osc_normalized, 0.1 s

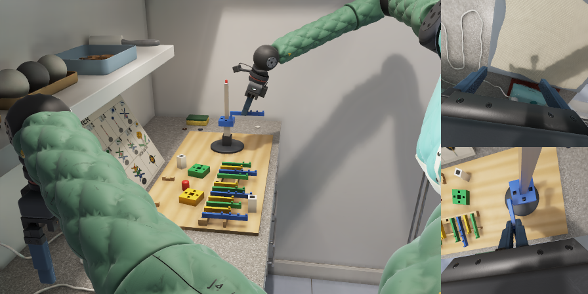R 600 -616 173, 34 -1 -94, -3 -100 0, 7. L 808 302 244, 0 0 -100, 0 100 0, 110. Base. Camera 488 787 642, 13 -91 -40, -99 -14 -2

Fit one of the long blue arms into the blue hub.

[0.002, -0.017, 0.000, 0.000, 0.000, 0.000, 1.00, 0.000, 0.000, 0.000, 0.000, 0.000, 0.000, -1.00, 0.000, 0.000, 0.000]
